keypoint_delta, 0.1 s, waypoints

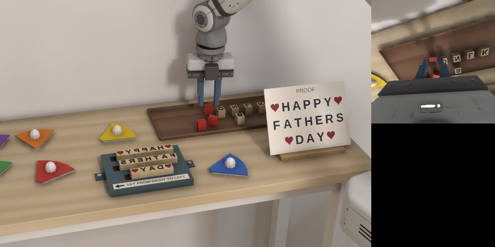R 66 696 1326, 0 100 1, 100 0 9, 28. Base. Camera 743, 1 50 87, 100 -1 0

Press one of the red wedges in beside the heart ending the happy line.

R500508499500500502500500502 B500500500
